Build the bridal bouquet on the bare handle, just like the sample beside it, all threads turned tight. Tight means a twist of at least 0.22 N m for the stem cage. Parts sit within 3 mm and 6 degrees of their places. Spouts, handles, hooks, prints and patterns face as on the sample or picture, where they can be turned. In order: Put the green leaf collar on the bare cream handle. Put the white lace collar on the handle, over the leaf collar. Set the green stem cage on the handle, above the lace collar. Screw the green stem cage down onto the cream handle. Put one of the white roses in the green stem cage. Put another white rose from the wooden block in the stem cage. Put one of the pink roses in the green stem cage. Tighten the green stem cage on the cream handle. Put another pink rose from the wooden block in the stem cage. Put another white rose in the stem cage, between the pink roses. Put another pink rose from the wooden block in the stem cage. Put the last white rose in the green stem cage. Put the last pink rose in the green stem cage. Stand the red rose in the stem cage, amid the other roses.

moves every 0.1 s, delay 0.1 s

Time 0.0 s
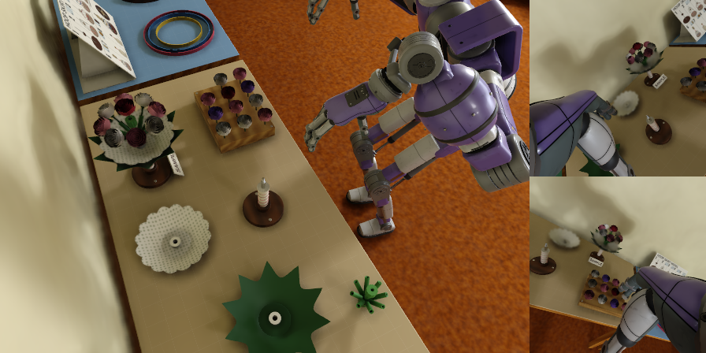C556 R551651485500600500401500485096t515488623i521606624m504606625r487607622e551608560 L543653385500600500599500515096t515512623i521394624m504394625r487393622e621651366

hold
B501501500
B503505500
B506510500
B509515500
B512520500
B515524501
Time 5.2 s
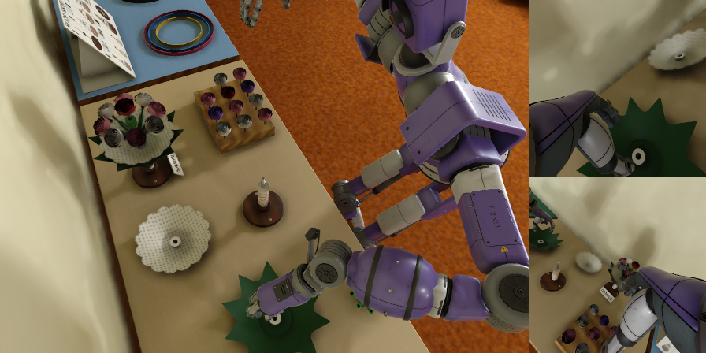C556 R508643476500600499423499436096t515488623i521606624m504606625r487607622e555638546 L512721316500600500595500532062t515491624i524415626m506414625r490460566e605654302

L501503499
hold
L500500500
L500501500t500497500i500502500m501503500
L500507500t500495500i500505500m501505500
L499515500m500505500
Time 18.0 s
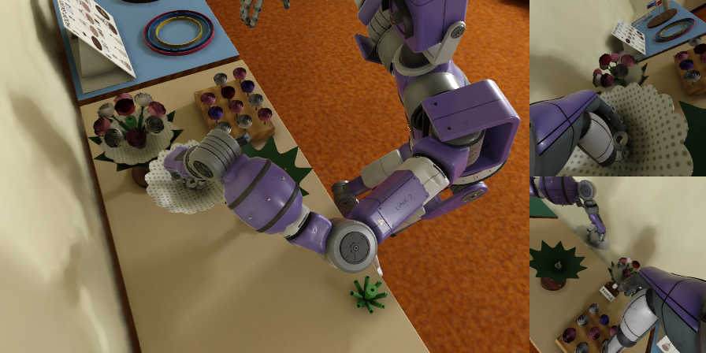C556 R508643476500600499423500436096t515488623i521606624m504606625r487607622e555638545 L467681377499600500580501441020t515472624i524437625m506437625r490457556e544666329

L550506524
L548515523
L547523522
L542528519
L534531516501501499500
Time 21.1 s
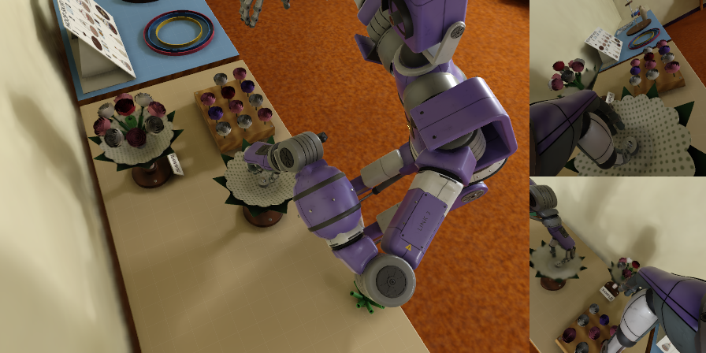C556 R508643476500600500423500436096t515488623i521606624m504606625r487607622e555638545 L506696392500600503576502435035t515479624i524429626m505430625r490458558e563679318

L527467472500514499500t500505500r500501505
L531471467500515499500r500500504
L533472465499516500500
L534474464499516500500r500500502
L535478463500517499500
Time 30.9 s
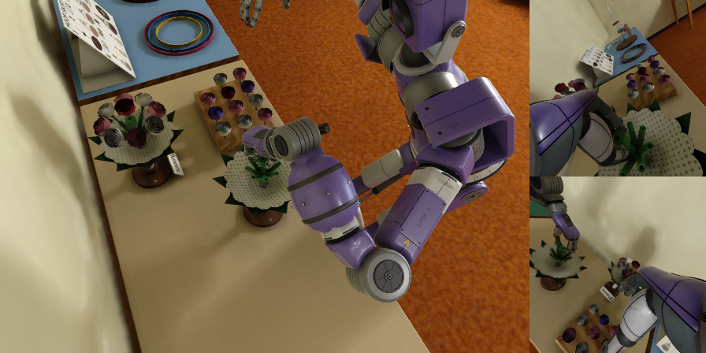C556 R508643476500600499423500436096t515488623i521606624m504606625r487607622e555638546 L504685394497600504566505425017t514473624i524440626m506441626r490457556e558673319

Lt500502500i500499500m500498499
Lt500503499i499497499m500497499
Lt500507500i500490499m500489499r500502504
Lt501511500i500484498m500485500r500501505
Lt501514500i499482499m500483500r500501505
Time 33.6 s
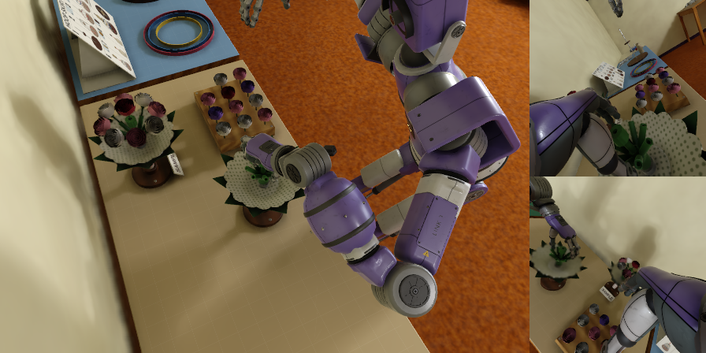C556 R508643476500600499423500436096t515488623i521606624m504606625r487607622e555638546 L504688393482596520564526428080t515501624i524406625m506406625r490460566e570678314

L499502500502500502500
L497501499
L494500496
L488500495
L482500496
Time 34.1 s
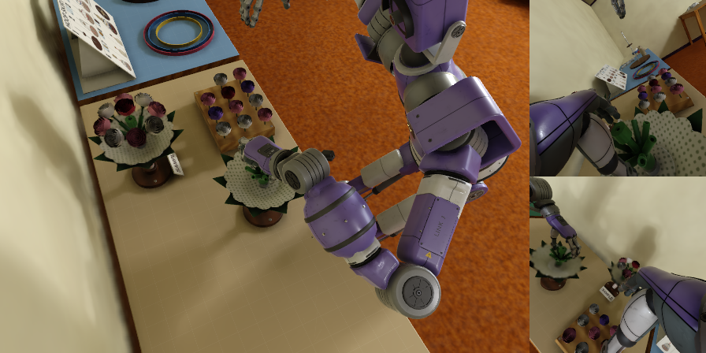C556 R508643476500600499423500436096t515488623i521606624m504606625r487607622e555638546 L502689392481596522563529428080t516501624i524406625m506406625r490460566e572679313

L476500501t499499500
L473500507
L476500515
L482500522t499498500
L490500527
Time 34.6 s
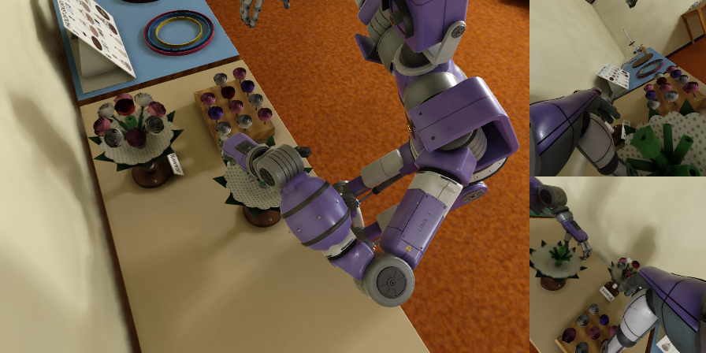C556 R508643476500600500423500436096t515488623i521606624m504606625r487607622e555638546 L488689397481596522563529428081t515502624i524406625m506406625r490460566e560681321

L498500531t499497500
L508500529
L516500525t501497501
L523500518
L528501510
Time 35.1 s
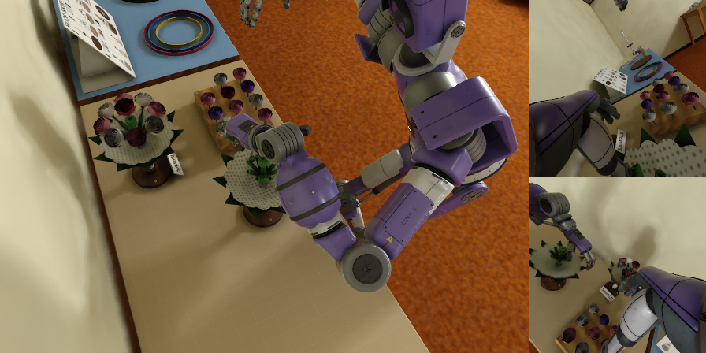C556 R508643476500600500423500436096t515488623i521606624m504606625r487607622e555638546 L492689410480596522563529428079t513500624i524406625m506406625r490460566e554683327

L530501501t503499500
L529500492
L525500484t503502500
L518500477
L510500472t502504500
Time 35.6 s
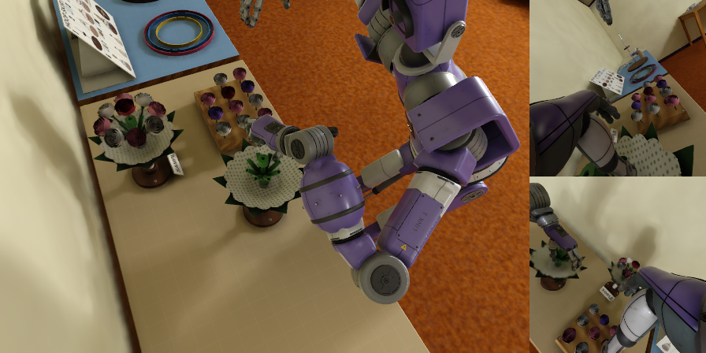C556 R508643476500600499423500436096t515488623i521606624m504606625r487607622e555638546 L506689407480596522563529428077t516498625i524406625m506406625r490460566e562684322

L502500471t501503499
L492500472t500503499
L483501475t498502499
L476501481
L472500489t497501500
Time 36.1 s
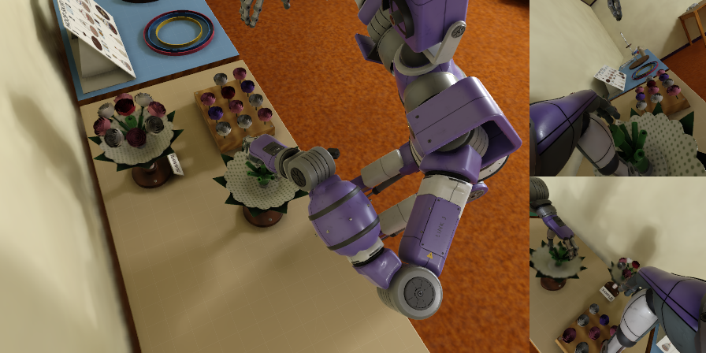C556 R508643476500600499423499436096t515488623i521606624m504606625r487607622e555638546 L504689392481596522563529428081t518502624i524406625m506406625r490460566e573679313

L471500499t497500500
L471500508t497499500
L475500517t497498500e474502516
L481500523
L490500527t499497501
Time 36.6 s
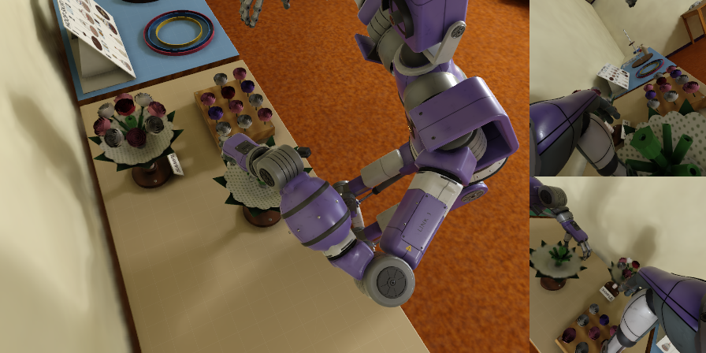C556 R508643476500600500423500436096t515488623i521606624m504606625r487607622e555638546 L489689396481596522563529428082t514503624i524406625m506406625r490460566e563681319

L499500530
L508500529t501496501
L516500525
L523500519t502497500
L528500511t503498500
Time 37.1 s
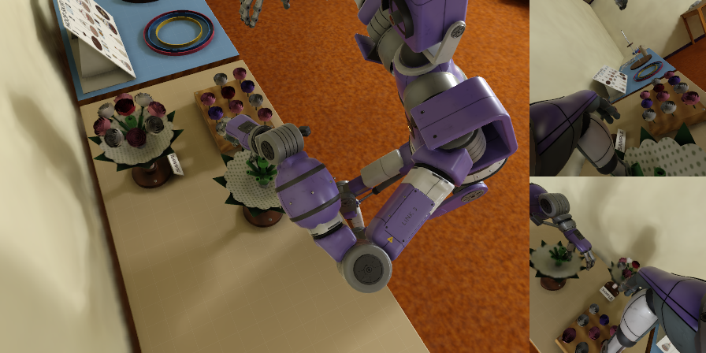C556 R508643476500600500423500436096t515488623i521606624m504606625r487607622e555638546 L494689411480596522563529428079t513500624i524406625m506406625r490460566e555684327

L529500501
L528500492t503500500
L523500485t503501500
L517501481t503502500
L509501482t502503500
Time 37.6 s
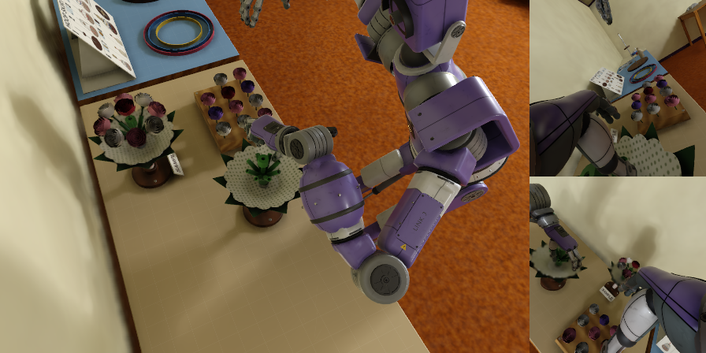C556 R508643476500600499423500436096t515488623i521606624m504606625r487607622e555638546 L506689407480596522563529428077t516498625i524406625m506406625r490460566e562684321

L504500486
L502500491t499503500
hold
Lt498502500
hold
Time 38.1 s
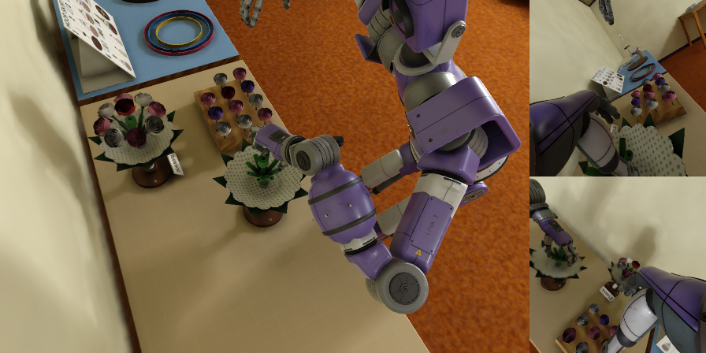C556 R508643476500600499423500436096t515488623i521606624m504606625r487607622e555638546 L508690402480596522563529428080t517501625i524406625m506406625r490460566e568682316

Lt498501500
Lt498501499
L499500499t497500499
L499500495
L499500489
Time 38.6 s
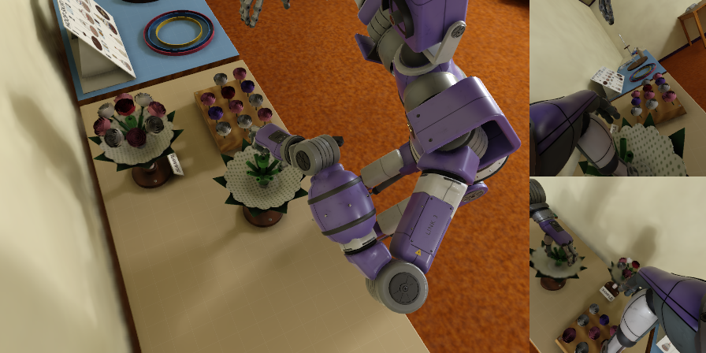C556 R508643476500600499423500436096t515488623i521606624m504606625r487607622e555638546 L508690402481596522563529428080t516501624i524406625m506406625r490460566e568682316

L497500484
L493500481
L485500480
L479500483t498500500
L474500489
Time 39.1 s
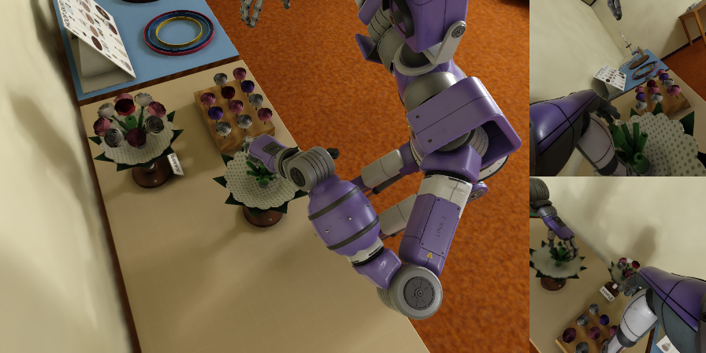C556 R508643476500600499423499436096t515488623i521606624m504606625r487607622e555638546 L503690393481596522563529428080t515501624i524406625m506406625r490460566e573679313

L472500497
L472500507
L475500515
L481500522
L489500526t500498501
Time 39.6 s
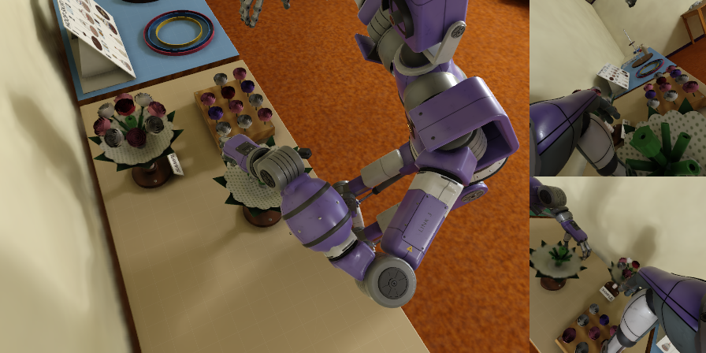C556 R508643476500600500423500436096t515488623i521606624m504606625r487607622e555638546 L489690395481596522563529428081t513502624i524406625m506406625r490460566e563681319

L498500528
L505500528t502497501
L513500525
L520500521t503497501
L525500513
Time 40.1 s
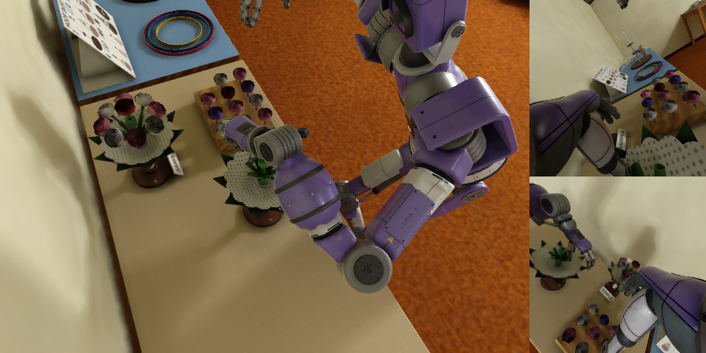C556 R508643476500600500423500436096t515488623i521606624m504606625r487607622e555638546 L491690409480596522563529428080t513501625i524406625m506406625r490460566e555683327

L528501505t503498500e509500492
L528501496t503499500
L526500489
L522500482t503502499
L516500476t502503499
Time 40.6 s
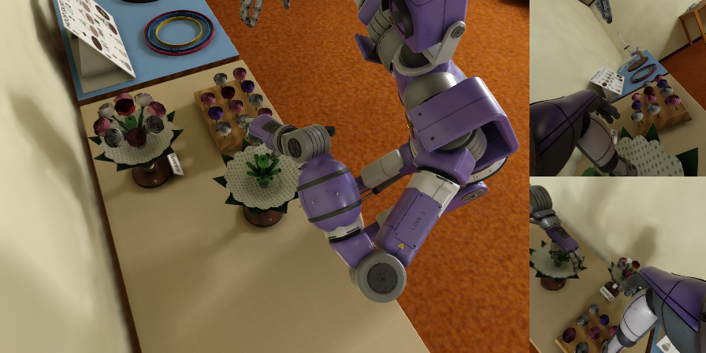C556 R508643476500600499423500436096t515488623i521606624m504606625r487607622e555638546 L505690408480596522563530428076t516497625i524406625m506406625r490460566e561684322

L507501472t501504499
L498500471
L489500474t498503500
L482500478
L476501484t497502500
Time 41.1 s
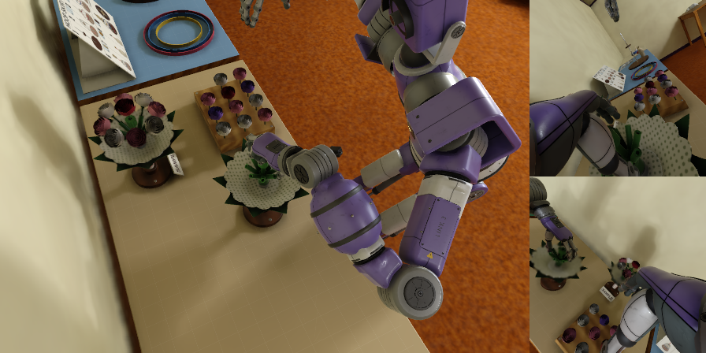C556 R508643476500600499423499436096t515488623i521606624m504606625r487607622e555638546 L506690394480596522563529428080t518501624i524406625m506406625r490460566e573679313

L472500491t497501500
L472500500t497500500
L473500508t497499500
L477500517t497498500
L482500523t498497500
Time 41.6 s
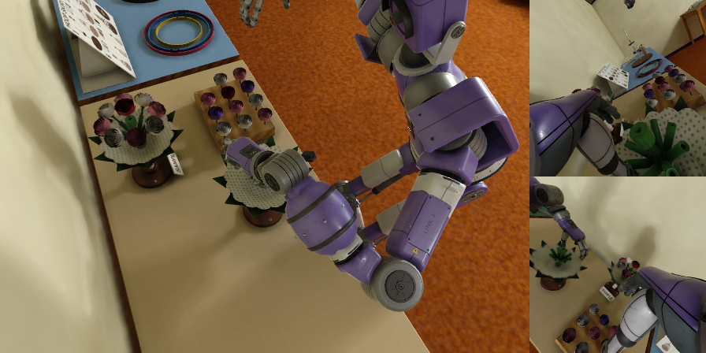C556 R508643476500600500423500436096t515488623i521606624m504606625r487607622e555638545 L491690393481596522563529428083t515504624i524406625m506406625r490460566e566680317

L490500527t499496500
L498500529
L507500527t501497500
L515500525t502497501
L522500519
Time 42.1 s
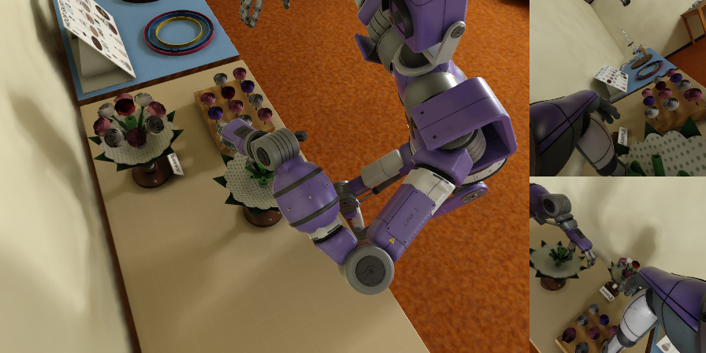C556 R508643476500600500423500436096t515488623i521606624m504606625r487607622e555638545 L489690407481596522563529428080t512501624i524406625m506406625r490460566e555683326

L526500512t503498501
L528501503
L528500495t504500500
L525500487
L520500480t503502500
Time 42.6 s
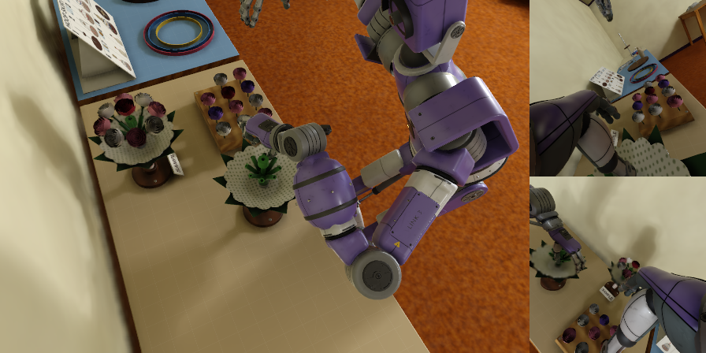C556 R508643476500600499423500436096t515488623i521606624m504606625r487607622e555638546 L503690410480596522563529428077t515498625i524406625m506406625r490460566e559684324

L513501474
L506500471t500504500e527485478
L496500472t499503499
L488500475t498503499
L482501480
